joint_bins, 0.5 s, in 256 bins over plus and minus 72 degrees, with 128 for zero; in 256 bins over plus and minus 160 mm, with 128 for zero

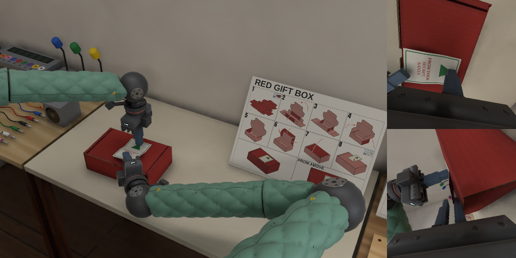R joints 81 44 -108 122 -25 -56 -158, 779 -42 90, 90 44 -8, -11 4 -99, 12. L joints 98 16 -107 80 -81 77 -47, 873 -60 84, 1 0 -100, 95 -33 1, 0. Torso joints 592. Base. Camera -173 -366 948, 79 10 -60, 12 -99 -1

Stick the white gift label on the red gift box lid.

127 134 127 137 126 125 126 29 128 128 128 128 128 128 128 0 128 128 128 128
